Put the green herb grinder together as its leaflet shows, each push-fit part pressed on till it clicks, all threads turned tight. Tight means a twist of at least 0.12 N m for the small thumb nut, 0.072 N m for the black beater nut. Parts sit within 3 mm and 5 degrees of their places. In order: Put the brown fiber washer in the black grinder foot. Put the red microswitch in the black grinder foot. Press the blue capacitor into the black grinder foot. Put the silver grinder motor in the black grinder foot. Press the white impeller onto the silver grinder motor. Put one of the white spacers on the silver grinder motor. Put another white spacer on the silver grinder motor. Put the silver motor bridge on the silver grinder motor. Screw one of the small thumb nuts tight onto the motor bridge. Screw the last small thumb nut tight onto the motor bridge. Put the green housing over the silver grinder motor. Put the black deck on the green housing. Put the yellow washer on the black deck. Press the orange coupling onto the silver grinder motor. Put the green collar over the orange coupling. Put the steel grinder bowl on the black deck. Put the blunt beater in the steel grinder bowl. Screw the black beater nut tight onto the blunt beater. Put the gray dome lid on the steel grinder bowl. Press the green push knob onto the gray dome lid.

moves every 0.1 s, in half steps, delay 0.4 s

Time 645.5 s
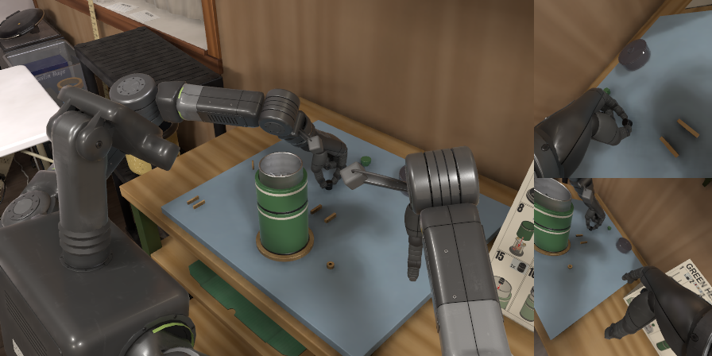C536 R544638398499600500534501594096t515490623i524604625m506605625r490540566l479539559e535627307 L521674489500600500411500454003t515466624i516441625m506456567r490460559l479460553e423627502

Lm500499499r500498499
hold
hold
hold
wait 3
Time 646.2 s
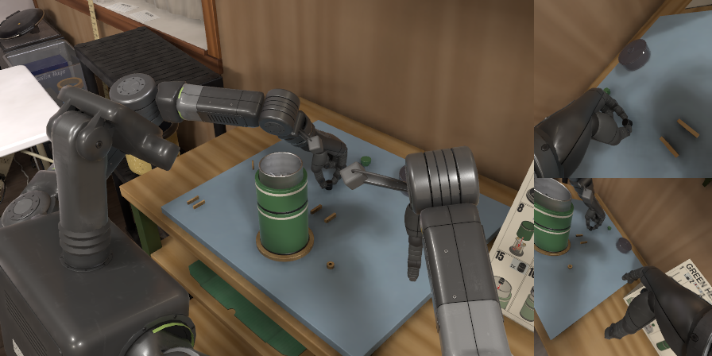C536 R544638398499600500534501594096t515490623i524604625m506605625r490540566l479539559e535627307 L521674489500600500411500454004t515467624i516441625m506455563r490457556l478459551e423627502

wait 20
Lt503488497
hold
hold
hold
hold
hold
hold
hold
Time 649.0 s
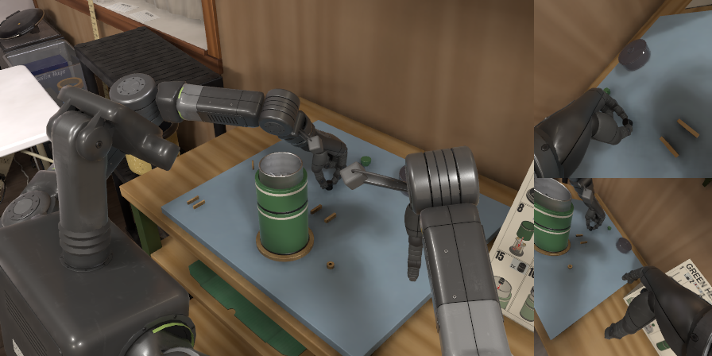C536 R544638398499600500534501594096t515490623i524604625m506605625r490540566l479539559e535627307 L521674489500600500411500454004t517466624i516441625m506455563r490457556l478459551e423627502

hold
hold
hold
hold
Lt500489496
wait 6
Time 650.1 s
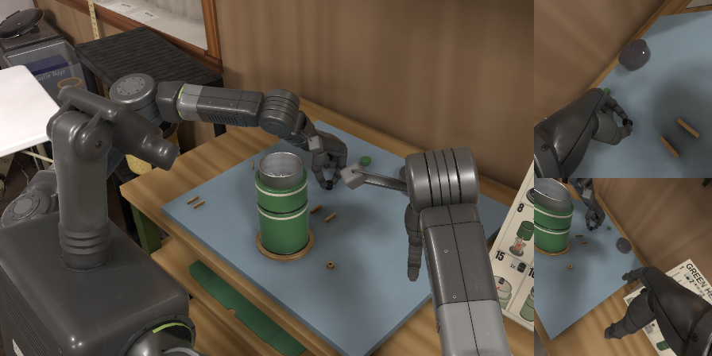C536 R544638398499600500534501594096t515490623i524604625m506605625r490540566l479539559e535627307 L521674489500600500411500454004t516466624i516441625m506455563r490457556l478459551e423627502

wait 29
Lt502489497
hold
hold
hold
hold
hold
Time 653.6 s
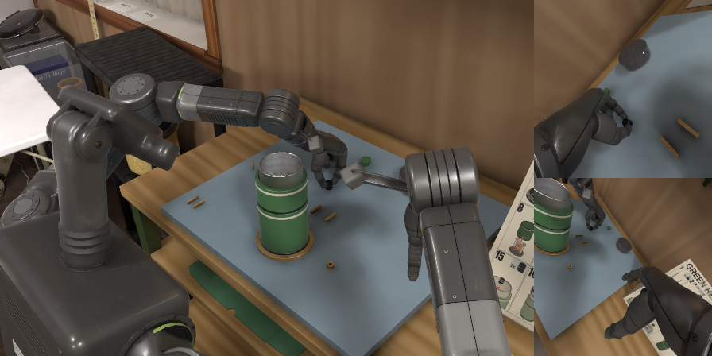C536 R544638398499600500534501594096t515490623i524604625m506605625r490540566l479539559e535627307 L521674489500600500411500454004t516466624i516441625m506455563r490457556l478459551e423627502

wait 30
R485494517503498512500 L496476500
R472492539507496524500 L496452498
R461488556508496532500 L494424494500492500500e503458486
R455488566510496537500 L489412485500482500500
R451484570510494539500 L479400471502476500500
R448484574510494539500 L470402458500476500500
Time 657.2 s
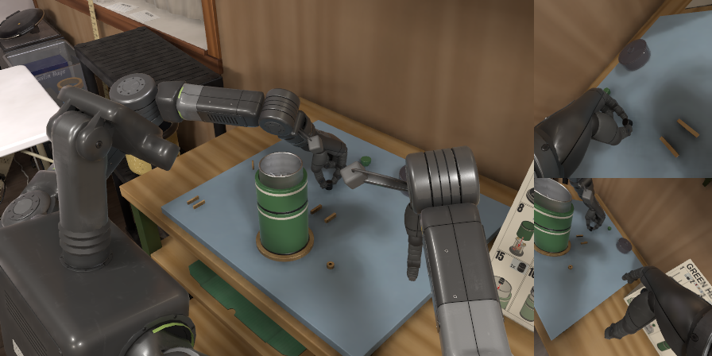C536 R544638399496600501534501594096t515490623i524604625m506605625r490540566l479539559e535627308 L521673489500600500411500454004t516466624i516441625m506455563r490457556l478459551e423627502

R448482576512496539500 L464406448500476500500e497438472
R448484576512496539500e514496551 L461410442500478500500
R448486572512494539500 L457416436500478500500
R451486570510494539500 L453418432500478500500
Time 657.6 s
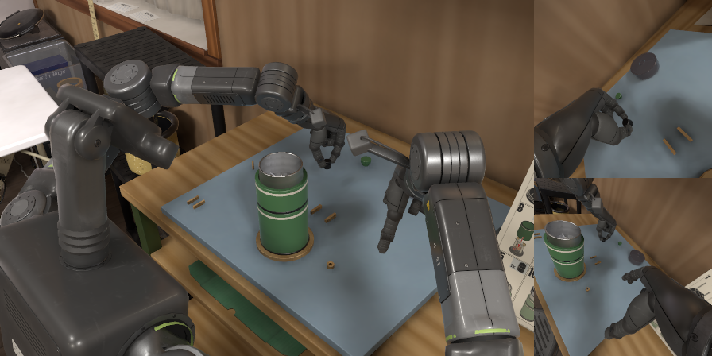C536 R533635414468595507529503596096t516490623i524604625m506605625r490540566l479539559e539625319 L518654485500600500417500444004t516466624i516441625m506455563r490457556l478459551e423614497

R455492564510496541500 L451426430500476502500
R457496562512496541500 L450432425500476502500
R463502552512496539500 L450444421500474502500
R468508544510494539500 L450458423500474500500e502450452
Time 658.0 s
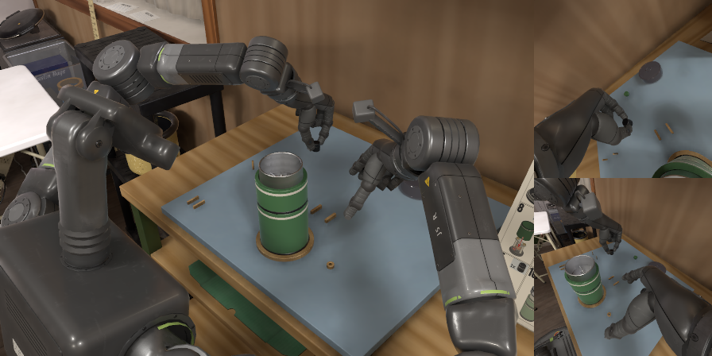C536 R523632427447584511525503597096t516490623i524604625m506605625r490540566l479539559e542624327 L512638475501600500426501433004t516466624i516441625m506455563r490457556l478459551e422604493

R474512535510496539500 L455478434500472500500e496450452
R481518525510496535500 L464500450500472500500e494456454
R489520515509496528500 L477526469498476502500e501478472
R492518510507498522500 L487542483498482502500
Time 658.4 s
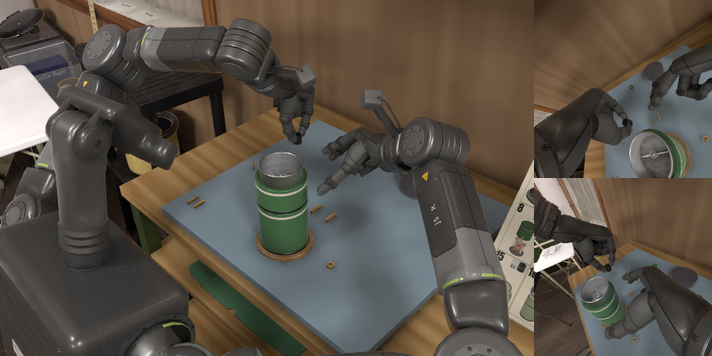C536 R513631441423562514520503598096t516490623i524604625m506605625r490540566l479539559e545631338 L501624458500600501441500419004t516466624i516441625m506455563r490457556l478459551e423591482

R482510507503500514500 L494544496500490500500
R468502504e500500500 L496534500
R460496504e500490504 L496518500500500500500
R462496504e500490504
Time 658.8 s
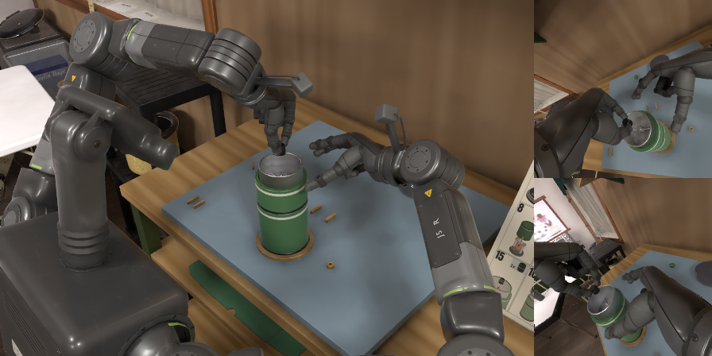C536 R510634446410542515517501599096t516490623i524604625m506605625r490540566l479539559e546640340 L495626449500600500456500410004t516466624i516441625m506455563r490457556l478459551e423586476

R466498504
R470498505 L498498500
R476498505
R482498503
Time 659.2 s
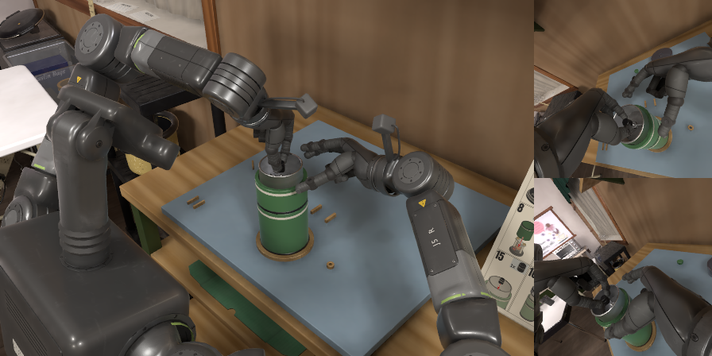C536 R504634447409538515517501599096t516490623i524604625m506605625r490540566l479539559e546640340 L495632448500600500459500409004t516466624i516441625m506455563r490457556l478459551e424587476

R488498501
hold
hold
hold
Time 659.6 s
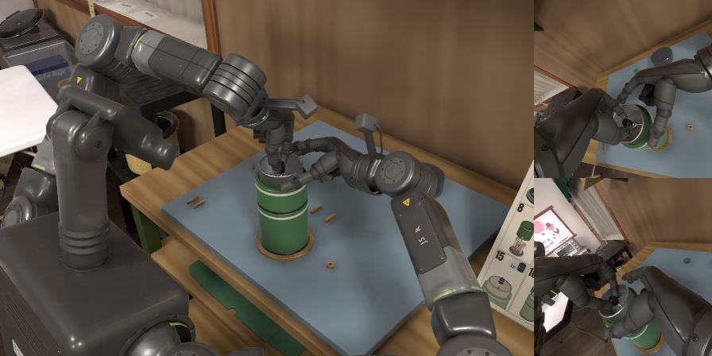C536 R500635448409538515517501599096t516490623i524604625m506605625r490540566l479539559e546639341 L495632448500600500459500409004t516466624i516441625m506455563r490457556l478459551e424587476

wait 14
Lt500489497
hold
hold
hold
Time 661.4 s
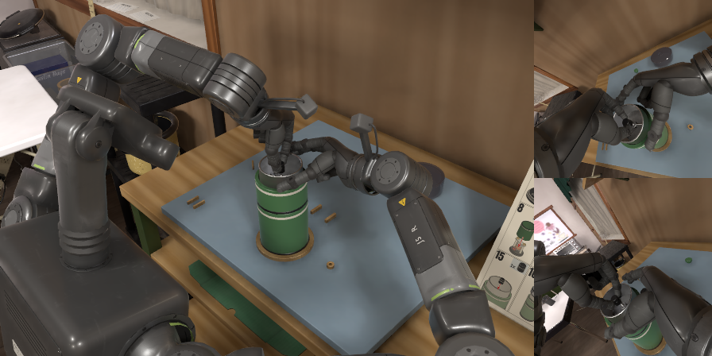C536 R499635448409538515517501599096t516490623i524604625m506605625r490540566l479539559e546639341 L495632448500600500459500409004t516466624i516441625m506455563r490457556l478459551e424587476

hold
hold
hold
hold
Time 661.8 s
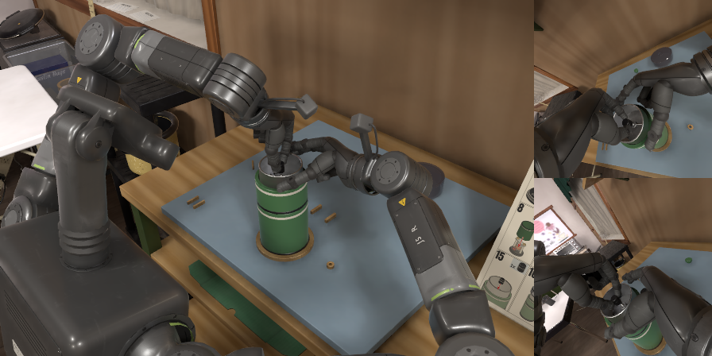C536 R499635448409538515517501599096t516490623i524604625m506605625r490540566l479539559e546639341 L495632448500600500459500409004t515466624i516441625m506455563r490457556l478459551e424587476

hold
hold
hold
hold
hold
Lt502489497
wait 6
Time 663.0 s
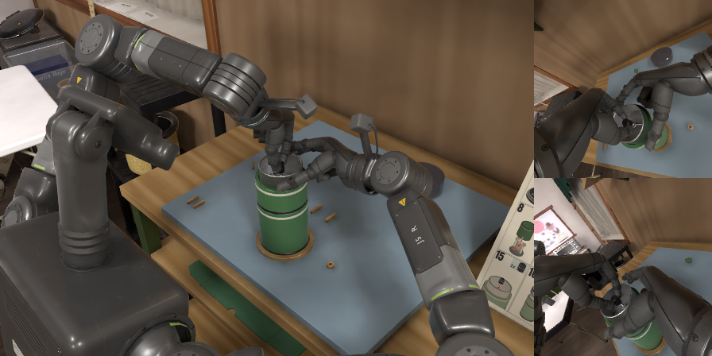C536 R499635448409538515517501599096t516490623i524604625m506605625r490540566l479539559e546639341 L495632448500600500459500409004t515466624i516441625m506455563r490457556l478459551e424587476

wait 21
Lt503489497
hold
hold
hold
hold
hold
hold
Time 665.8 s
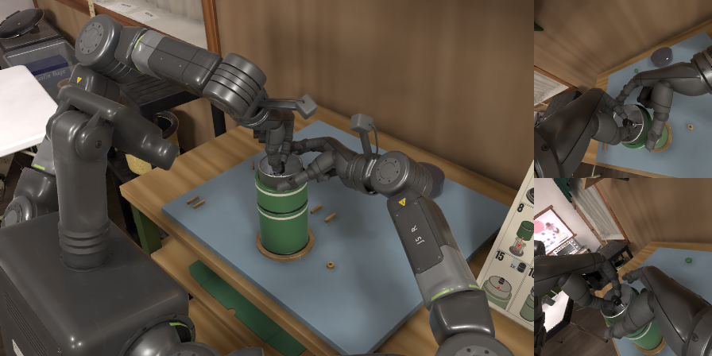C536 R499635448409538515517501599096t516490623i524604625m506605625r490540566l479539559e546639341 L495632448500600500459500409004t517467624i516441625m506455563r490457556l478459551e424587476

Lt500489497
hold
hold
hold
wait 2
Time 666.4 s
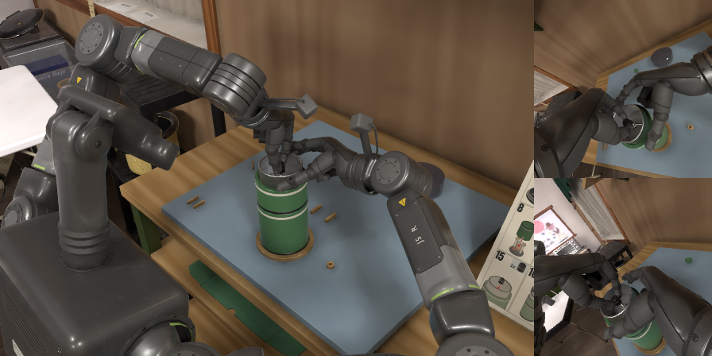C536 R499635448409538515517501599096t516490623i524604625m506605625r490540566l479539559e546639341 L495632448500600500459500409004t517467624i516441625m506455563r490457556l478459551e424587476

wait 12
Rt500501501m500498501
Rt499510501i500496500m500494500
Rt500509501
Rt500506500i500495500m500495500
Rt500504500i500495500m500494500
Rt500505500i500495500m500494500
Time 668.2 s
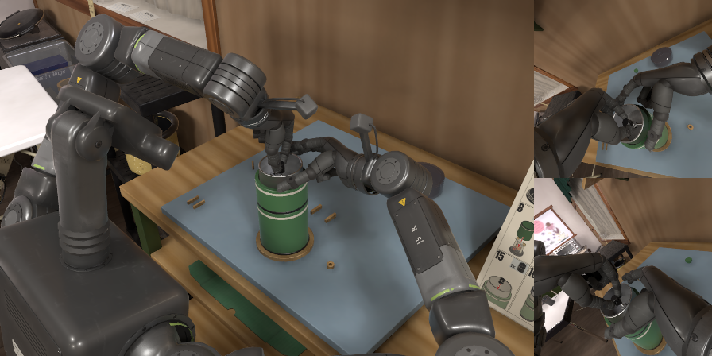C536 R499635448409538515517501599096t515490623i524604625m506604625r490540566l479539559e546639341 L495632448500600500459500409004t516467624i516441625m506455563r490457556l478459551e424587476

Rt500506500i500495500m500495500
Rt500505500i500495500m500495500
Rt500501500i500495500m500495500
Ri501500500m500499500
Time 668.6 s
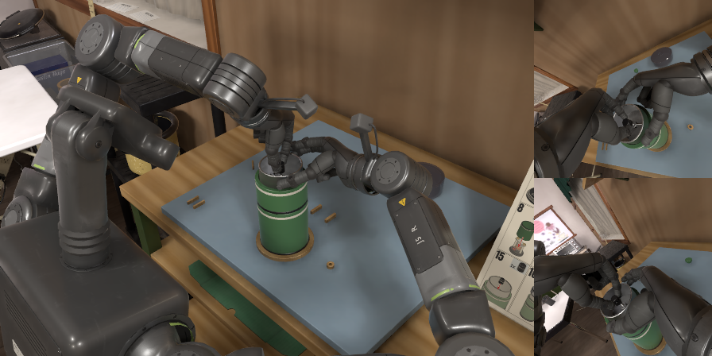C536 R499635448409538515517501599082t515499624i523597625m506597625r490540566l479539559e546639341 L495632448500600500459500409004t516467624i516441625m506455563r490457556l478459551e424587476

Rt500508500i500497500m500498500
Rt500516500i500494501m500495500r500500497l501500497
Rt501521500i499491501m500492500
Rt501519500r500500497
Rt501519499i499489500m500490499r500500497l501500498
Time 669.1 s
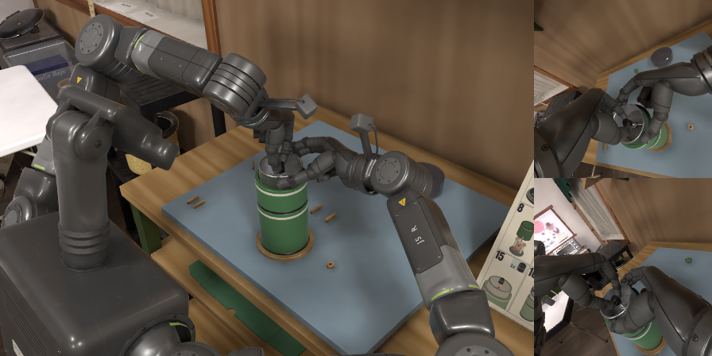C536 R499635448409538515517501599074t515502624i524592625m506591625r490540566l479539559e546639341 L495632448500600500459500409004t516467624i516441625m506455563r490457556l478459551e424587476

Rl500500498
Rr500500497l500500498
Rr500500497l500500498
hold
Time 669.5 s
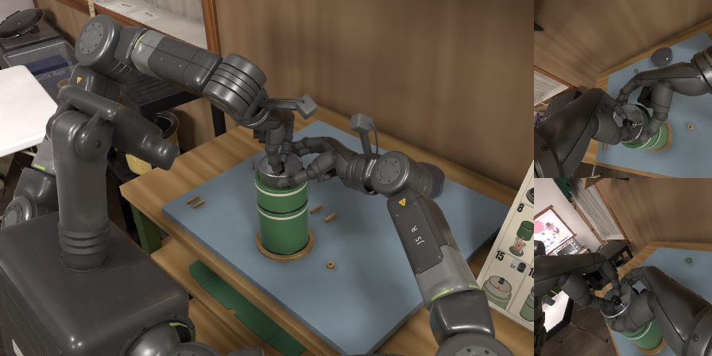C536 R499635448409538515517501599071t515505625i524592626m506591625r490540563l479539557e546639341 L495632448500600500459500409004t516467624i516441625m506455563r490457556l478459551e424587476

Rr500501498l500501498
hold
hold
Rr499501499l500501499
